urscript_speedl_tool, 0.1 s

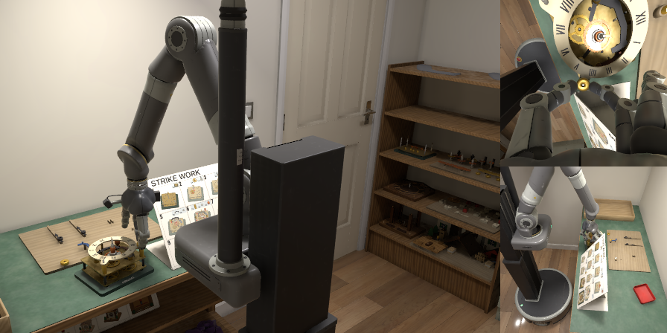R -320 722 1282, 0 100 0, -40 0 92, 19, tips 0 -23 175, 30 110 169, 0 20 178, -30 109 169. Base. Camera 842, 1 35 94, 100 -3 0

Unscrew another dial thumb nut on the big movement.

speedl(in_tool([0.001, 0.002, 0.005, 0.00, 0.00, -1.91]), a=5)
rq_move(248)
set_thumb([0.000, 0.000, 0.000])
set_index([0.000, 0.000, 0.000])
set_middle([0.000, 0.000, 0.000])
set_ring([0.000, 0.000, 0.000])
set_base([0.000, 0.000, 0.00])
